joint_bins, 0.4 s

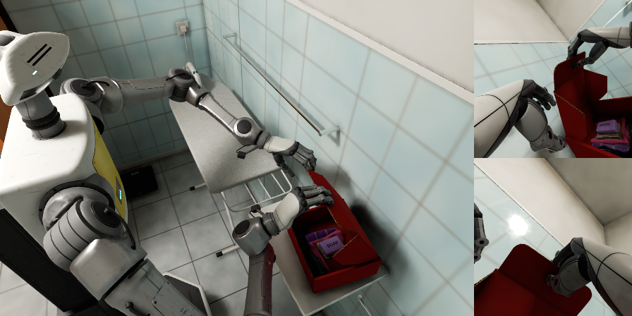R joints 32 53 -67 108 -71 -81 115, 646 -228 336, 97 -15 -17, 17 -3 99, 0, tips 18 46 132, 24 60 134, 6 61 134, -11 62 132. L joints 61 41 -82 92 -44 -13 118, 680 -61 259, 38 -51 -77, -46 61 -64, 64, tips 12 -11 134, 25 -91 136, 7 -91 135, -11 -92 131. Torso joints 896. Base. Camera 262 -620 999, 24 67 -70, 92 -39 -6

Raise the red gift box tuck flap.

132 126 131 117 125 131 136 0 127 127 129 127 127 128 128 128 128 128 128 128 128 128 128 128 128 128 128 157 128 128 128 128 128 128 128 128 128 128 128 128 128 128 128 128
